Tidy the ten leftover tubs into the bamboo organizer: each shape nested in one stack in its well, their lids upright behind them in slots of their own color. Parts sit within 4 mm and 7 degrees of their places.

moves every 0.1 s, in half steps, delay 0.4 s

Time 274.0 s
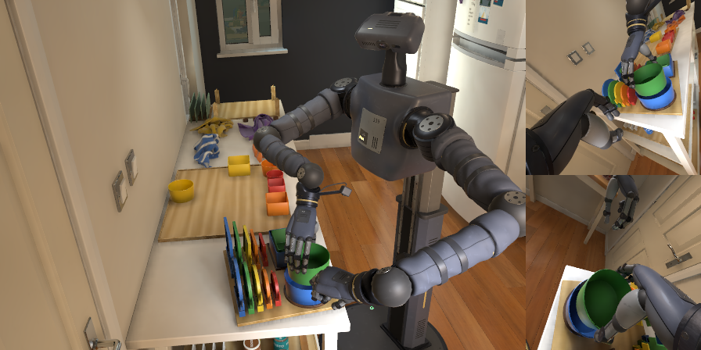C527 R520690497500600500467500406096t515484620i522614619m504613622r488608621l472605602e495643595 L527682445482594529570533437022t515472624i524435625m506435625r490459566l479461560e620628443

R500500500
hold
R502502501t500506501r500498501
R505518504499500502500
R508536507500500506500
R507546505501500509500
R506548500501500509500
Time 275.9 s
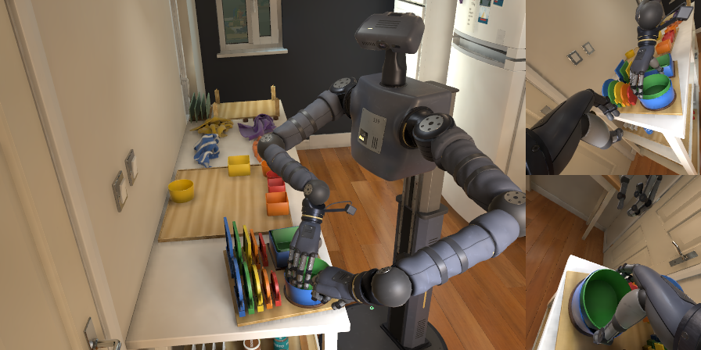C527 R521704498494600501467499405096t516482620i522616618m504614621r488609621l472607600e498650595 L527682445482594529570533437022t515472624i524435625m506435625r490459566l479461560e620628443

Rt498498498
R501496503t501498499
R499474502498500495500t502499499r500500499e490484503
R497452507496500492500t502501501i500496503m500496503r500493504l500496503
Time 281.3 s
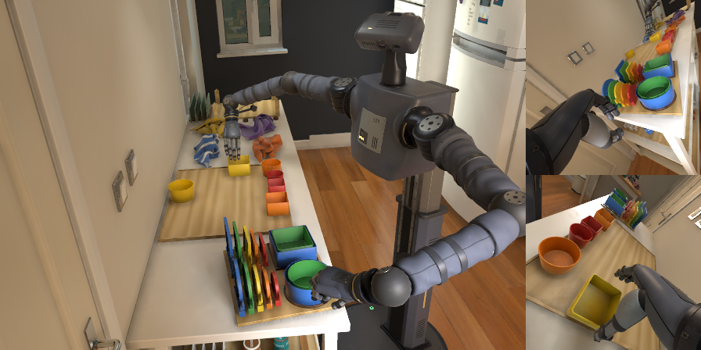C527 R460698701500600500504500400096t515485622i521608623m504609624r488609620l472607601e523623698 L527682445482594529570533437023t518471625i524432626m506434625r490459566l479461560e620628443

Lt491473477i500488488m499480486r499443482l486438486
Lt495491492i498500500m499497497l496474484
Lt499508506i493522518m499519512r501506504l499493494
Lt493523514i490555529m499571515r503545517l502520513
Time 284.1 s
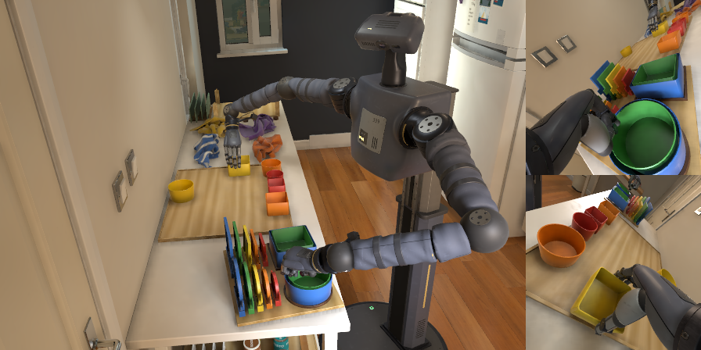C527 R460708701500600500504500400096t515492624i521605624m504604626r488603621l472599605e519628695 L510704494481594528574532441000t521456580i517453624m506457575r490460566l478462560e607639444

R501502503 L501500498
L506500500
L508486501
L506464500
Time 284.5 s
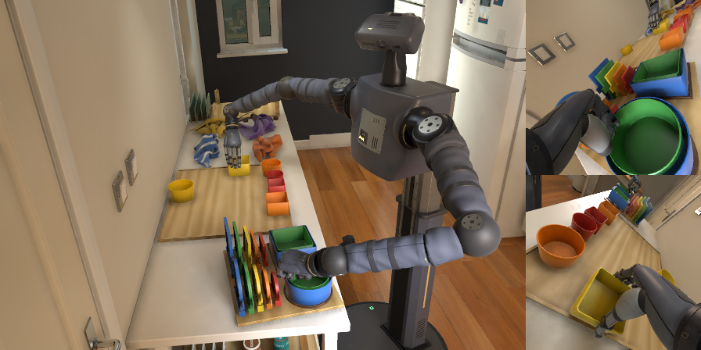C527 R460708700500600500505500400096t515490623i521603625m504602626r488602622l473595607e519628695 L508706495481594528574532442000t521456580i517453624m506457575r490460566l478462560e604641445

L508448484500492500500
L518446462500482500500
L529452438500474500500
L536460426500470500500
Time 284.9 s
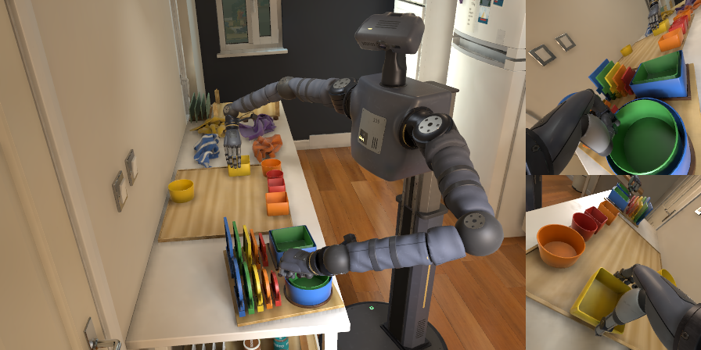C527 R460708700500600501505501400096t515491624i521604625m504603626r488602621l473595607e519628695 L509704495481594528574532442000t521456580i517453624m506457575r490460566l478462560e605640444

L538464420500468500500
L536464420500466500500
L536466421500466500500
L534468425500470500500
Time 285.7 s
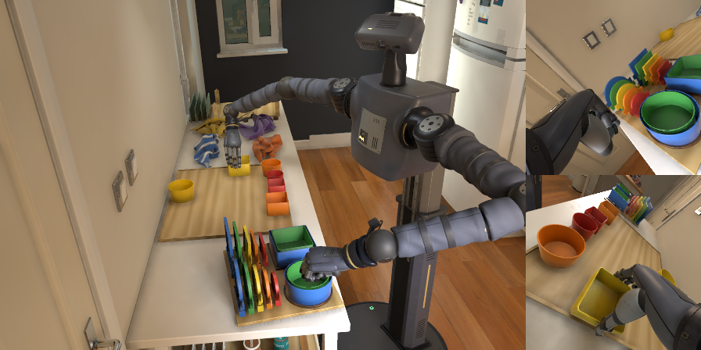C527 R460708700500600500505500400096t515492624i521604625m504603626r488602621l473595607e519628695 L521686467471594518591533475000t521456580i517453624m506457575r490460566l478462560e630624444

hold
hold
R500472500
R500442500
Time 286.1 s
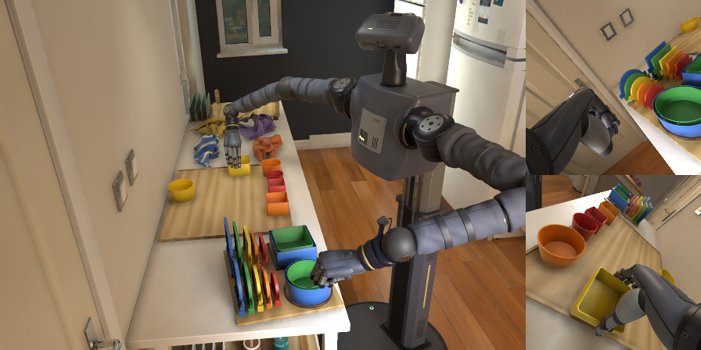C527 R460708700500600500505500400096t515492624i521604625m504603626r488602621l473595607e519628695 L525682458469594514594533487000t521456580i517453624m506457575r490460566l478462560e637619446

R500420500
R503414493
R505430463
R509454431498498499500
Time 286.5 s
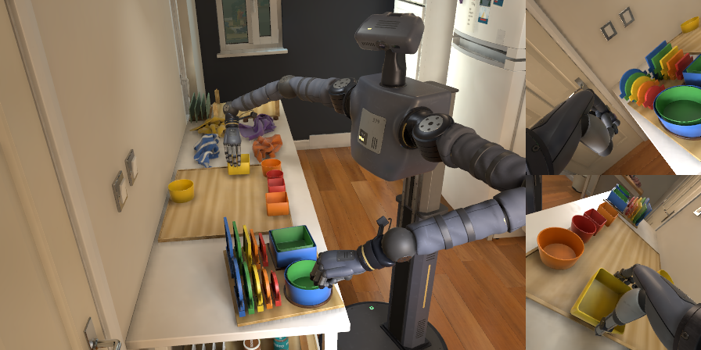C527 R460704701500600501505501400096t515492624i520604625m504602625r488602621l473595607e520627696 L525682458469594514594533487000t521456580i517453624m506457575r490460566l478462560e637619446

R513476407498496499500
R518492396
R517498391500498500500
R518498389500498500500
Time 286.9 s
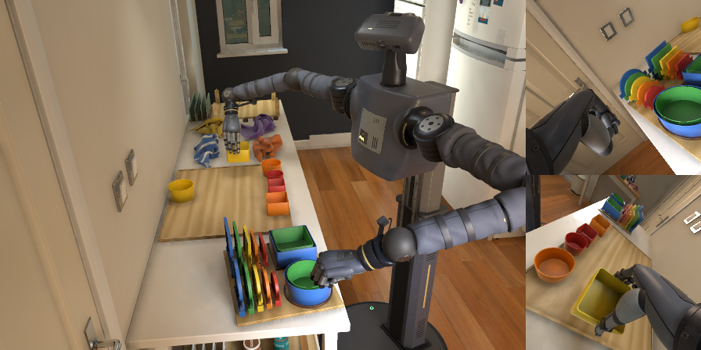C527 R461689695500600500505500400096t516492624i520604625m504602625r488602621l473596607e528621701 L525682458469594514594533487000t521456580i517453624m506457575r490460566l478462560e637619446

R517500391498496499500
R519500392t499511502r501497501
R519498392498498499500
R519498392500498500500
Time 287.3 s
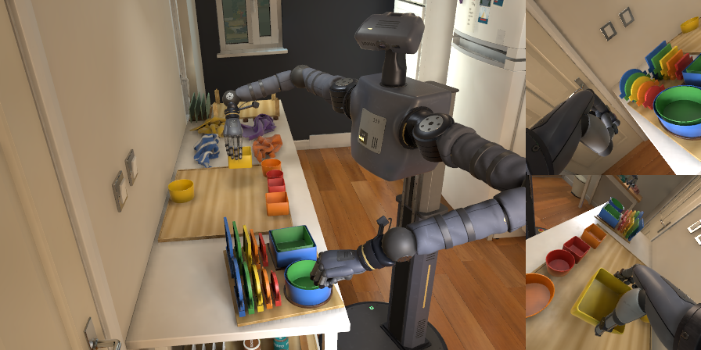C527 R464687673500600501507501400096t516492624i520604625m504602625r488602621l473596607e534619704 L525682458469594514594533487000t521456580i517453624m506457575r490460566l478462560e637619446

R523498393500496500500
R525498394
R527498393497498501500
R529498393497498501500e461500479 Le501500498
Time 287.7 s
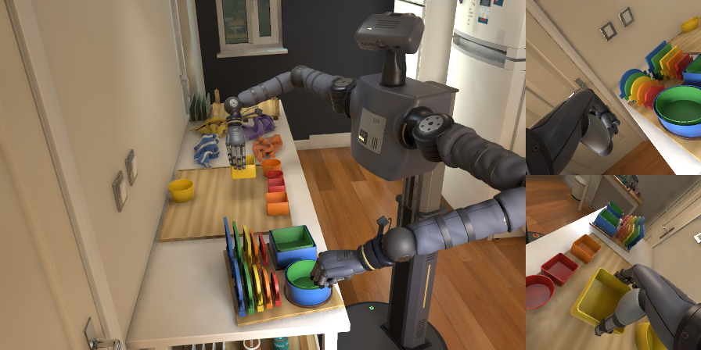C527 R469687649500600500509500400096t515492624i520604625m504602625r488602622l473596606e533619704 L525682458469594514594533487000t521456580i517453624m506457575r490460566l478462560e637619446

R532498397498496499500
R532496397
R538502397500498500500
R538500397500498500500
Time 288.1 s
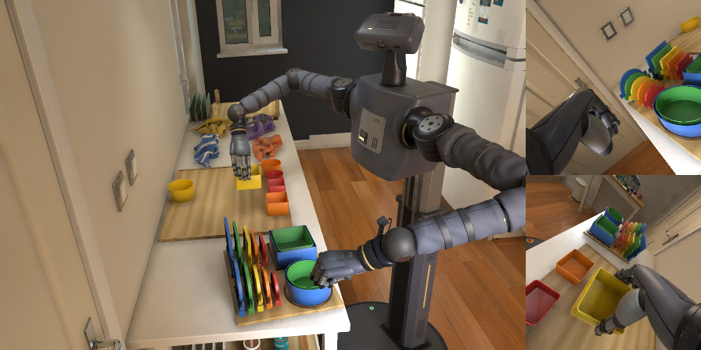C527 R474687625500600500511500401096t515492624i520604625m504602625r488602622l473596606e526621700 L525682458469594514594533487000t521456580i517453624m506457575r490460566l478462560e637619446

R540498399500496500500
R541498400e443500447
R546498400498498499500e442498438
R548498400498498499500e442498432
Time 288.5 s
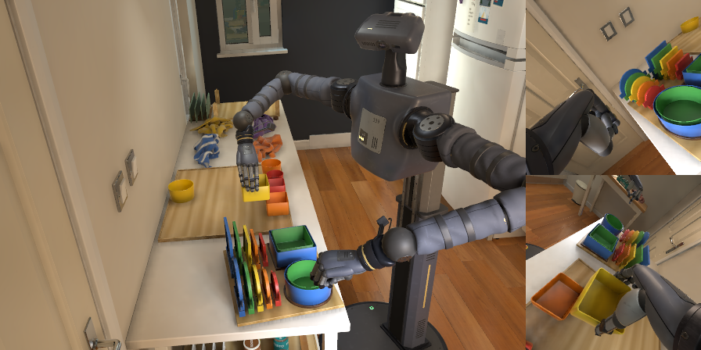C527 R482686603500600501513501401096t515492624i520604625m504602625r488602622l473596606e516621694 L525682458469594514594533487000t521456580i517453624m506457575r490460566l478462560e637619446

R547498402e444502421
R547496402499498502500e447504414
R550498401499496502500e450504411
R549498403e455500402
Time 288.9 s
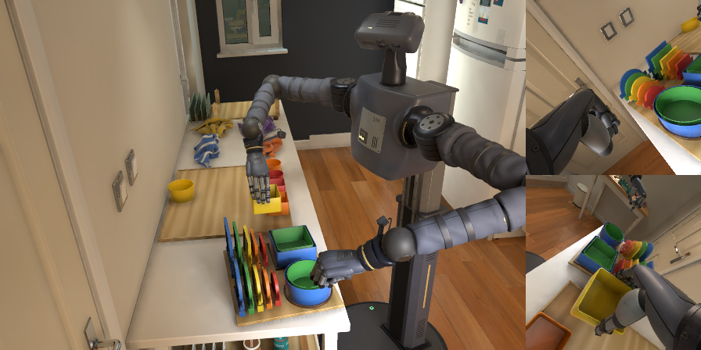C527 R491686581501600501515500401096t515492624i520604625m504602625r488602622l473597606e503622682 L525682458469594514594533487000t521456580i517453624m506457575r490460566l478462560e637619446

R546498404498498499500t498511503m501496501r500498500
R544500412
R532510437
R517520466500498500500
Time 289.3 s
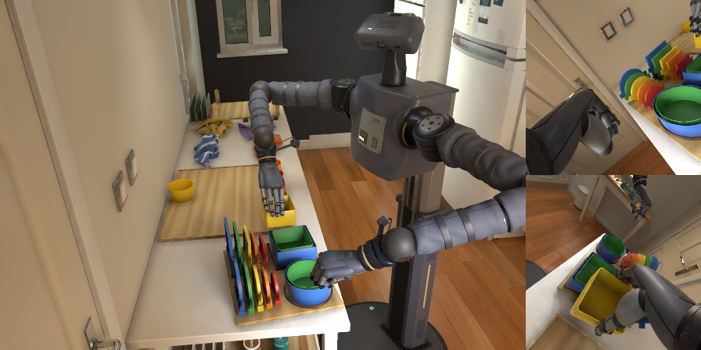C527 R502686559500600501518501402096t515492624i520604625m504602625r488602622l473597606e492622663 L525682458469594514594533487000t521456580i517453624m506457575r490460566l478462560e637619446

R507516488
R501504498498500499500t501512503r500497501
hold
hold
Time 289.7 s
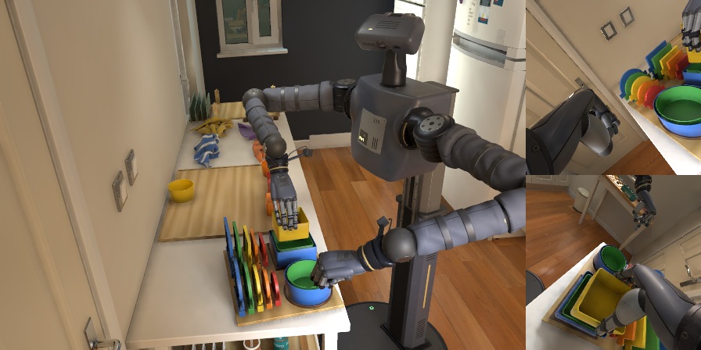C527 R510687543500600501518501402096t514491624i520603625m504602626r488602621l473597606e485624643 L525682458469594514594533487000t521456580i517453624m506457575r490460566l478462560e637619446

R499520502
R499542502497502501500
R503552503499502504500
R506548502498502506500e503526497
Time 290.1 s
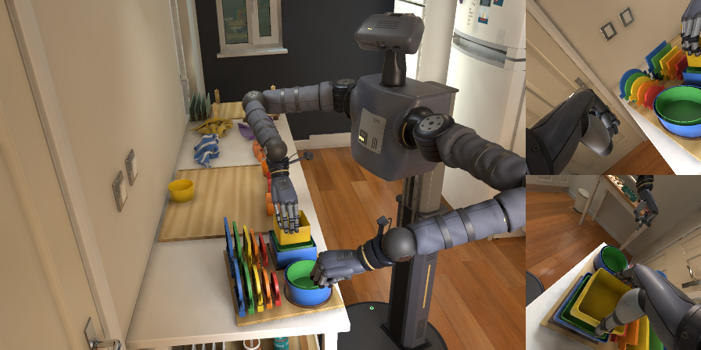C527 R510689542500600500519500402096t515491624i520603625m504602626r488602622l473597606e485625641 L525682458469594514594533487000t521456580i517453624m506457575r490460566l478462560e637619446

R504538501498500506500e502516494
R502526501e502512494
R500512500i500494502r501499500e502510501
R500504500t500509502i500496501m500498500r500499500e500502500
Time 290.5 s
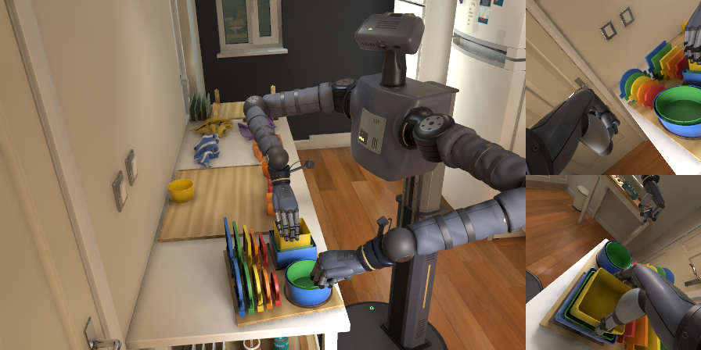C527 R511697542499600499518499402096t515491624i520603625m504602626r488602622l473597606e486630641 L525682458469594514594533487000t521456580i517453624m506457575r490460566l478462560e637619446

Rt500503501i500499501m500499500l500501500
Rt500499500i500501500m500501500r500501500 L500498500
Rt500498499i500503499m500503500r500502500l500502499
Rt500497499i500504498m500504499r500503500l500503499
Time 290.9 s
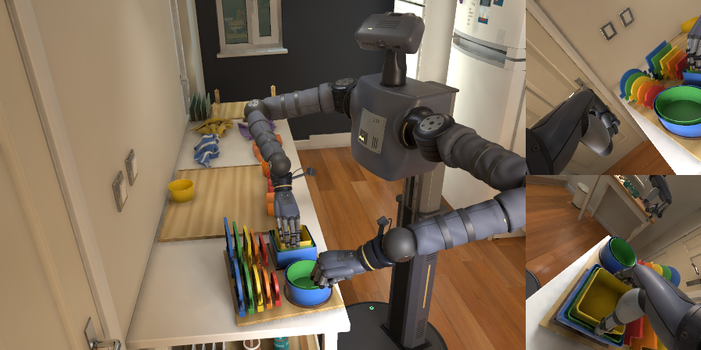C527 R511702542497600498518499402096t515491624i521603625m504602626r488602622l473597606e486633641 L525682458469594514594533487000t521456580i517453624m506457575r490460566l478462560e637619446

Rt500497499i500502499r500504500l500503498
Rr500504500l499507496
Rm500501500l499506497
Rm500501500
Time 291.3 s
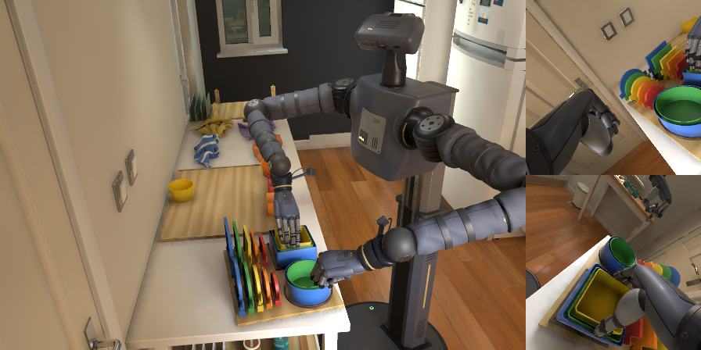C527 R511702542497600498518499402096t515489623i521605624m504604626r488603622l473598605e486633641 L525682458469594514594533487000t521456580i517453624m506457575r490460566l478462560e637619446

hold
R500496500
R499474502501500496500r500500499
R493452506503502493500t500498499i500507497m500504498r500503498l500503498
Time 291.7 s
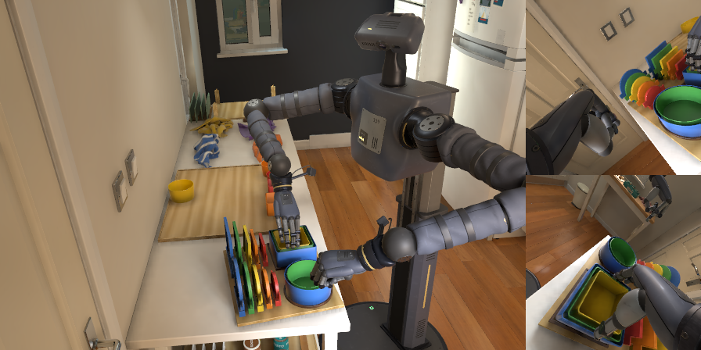C527 R511702542497600498518499402096t515487623i521603625m504606625r488608622l472604602e486633641 L525682458469594514594533487000t521456580i517453624m506457575r490460566l478462560e637619446

R474450524501508492500t500496497i501510495m500505497r500505497l500504497
R453462546500516494500l500504497
R436476564501520496500
R429488572501522498500i500505497
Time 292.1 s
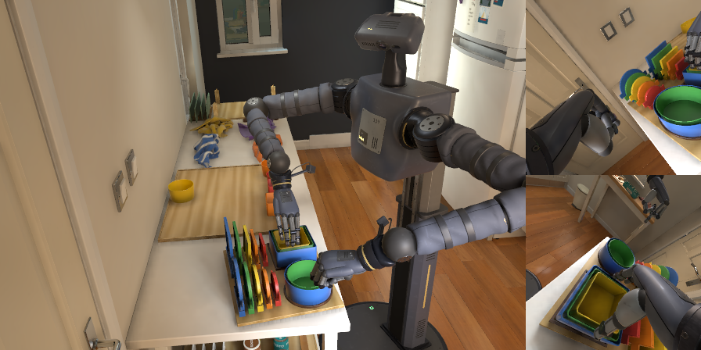C527 R511699542499600499518499402096t515487623i521603625m504607625r488608621l472605602e486632641 L525682458469594514594533487000t521456580i517453624m506457575r490460566l478462560e637619446

R425494575500524500500t500499500
R426494573502524501500e530486573
R426494573502524501500e531484565
R428494573500524500500e533490559
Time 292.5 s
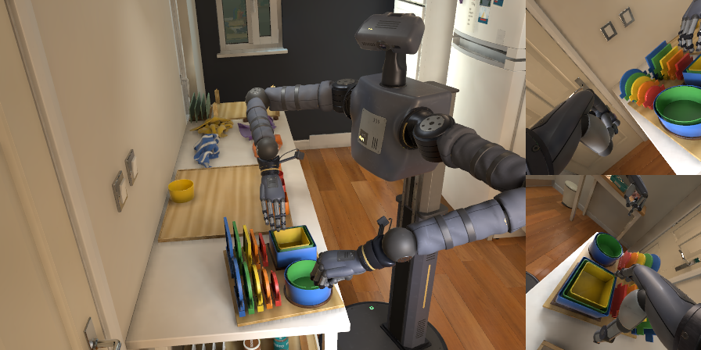C527 R500691553503600500506499400096t516483620i521609623m504612622r488612619l472609599e488626652 L525682458469594514594533487000t521456580i517453624m506457575r490460566l478462560e637619446

R426496573500524500500e533490555
R426496573501522503500
R425498575502522501500
R425500575502524501500
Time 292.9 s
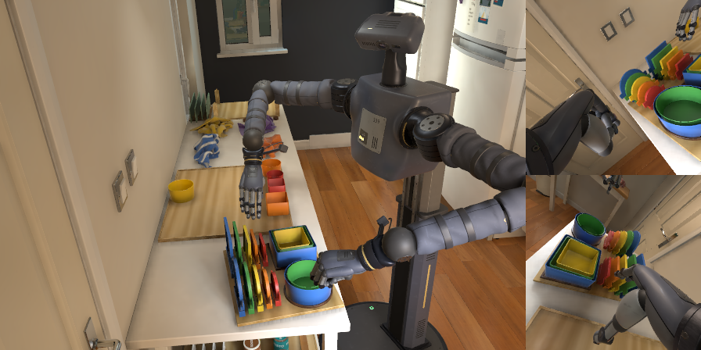C527 R483690569502600499487500401096t515482620i521609623m504612622r488613619l472610598e494623668 L525682458469594514594533487000t521456580i517453624m506457575r490460566l478462560e637619446

R426502573502524501500
R426504573502524501500
R426506573500524500500
R426506573499524502500e512498513
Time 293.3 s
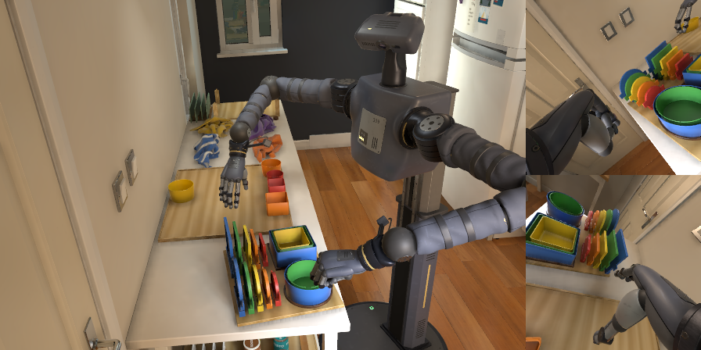C527 R467689585502600499470500405096t515482620i521609623m504612622r488613619l472610598e501622679 L525682458469594514594533487000t521456580i517453624m506457575r490460566l478462560e637619446

R426508573501524503500e509496510
R426508573502524501500e503498503
R428512573500524500500
R428512573502522501500
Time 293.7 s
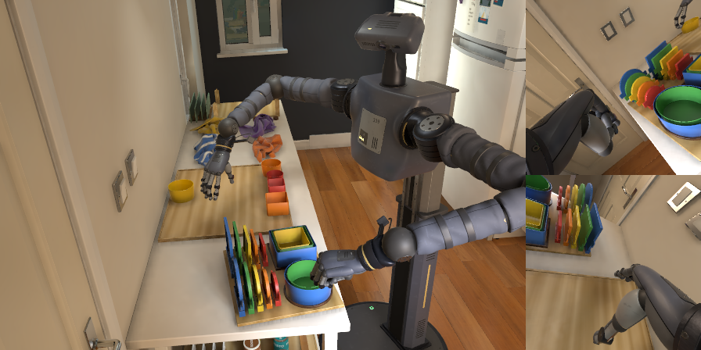C527 R451690601502600499453500412096t515482620i521609623m504612622r488613619l472610598e506622684 L525682458469594514594533487000t521456580i517453624m506457575r490460566l478462560e637619446

R428514573502522501500
R426514573501524503500
R426516573501524503500
R427514571502524501500e481510476
